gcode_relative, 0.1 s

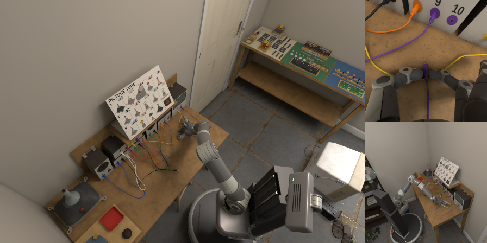R 461 -538 8, 59 -26 -76, -28 -95 11, 12, tips 0 -19 157, 30 124 157, 0 16 160, -30 124 157. Camera 449 423 1460, 0 -59 -81, -99 -10 7

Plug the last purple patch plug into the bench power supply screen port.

G91 G1 X0.0 Y0.3 Z0.3 A0.0 B0.0 C0.0 S5.0
M100 (middle) 0.0 -1.2 0.0
